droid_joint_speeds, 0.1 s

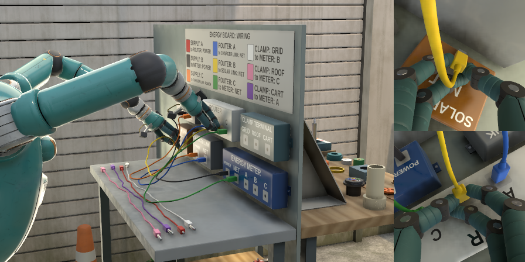R joints 127 48 -92 94 67 -58 15, 653 -4 202, 70 20 -69, 16 90 42, 0, tips 0 -9 143, 12 15 146, -12 -7 140. L joints 119 86 -118 97 76 -21 -16, 655 362 76, 69 -15 -70, -22 89 -41, 0, tips 0 11 145, 12 -14 146, -12 5 142. Torso joints 424. Base. Camera 27 -1535 510, 34 92 -19, 94 -35 -1

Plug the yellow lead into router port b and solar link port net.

[-0.01, -0.01, 0.01, -0.03, 0.00, 0.01, 0.01, 1.00, 0.000, 0.000, 0.000, 0.000, 0.000, 0.000, 0.000, 0.000, 0.000, -0.02, -0.07, 0.01, -0.11, 0.14, 0.02, -0.11, 1.00, 0.000, 0.000, 0.000, 0.000, 0.000, 0.000, 0.000, 0.000, 0.000, 0.000, 0.000, 0.000, 0.00]
